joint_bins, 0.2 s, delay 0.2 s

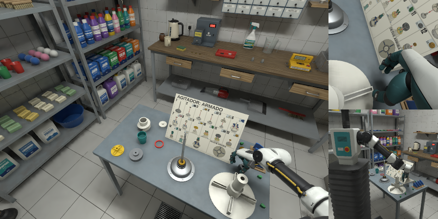R joints -15 52 83 71 -40 -17, 339 -511 87, -7 12 -99, 100 6 -6, 45, tips 15 17 124, 24 77 125, 6 77 125, -10 40 66, -21 39 60. Torso joints 455. Base. Head -18 42. Camera 69 -32 845, 71 -23 -67, -31 -95 0

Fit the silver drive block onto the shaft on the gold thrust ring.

142 122 109 123 132 118 121 128 128 128 128 128 128 128 128 128 128 128 128 128 128 128 128 128 128 128 128 128
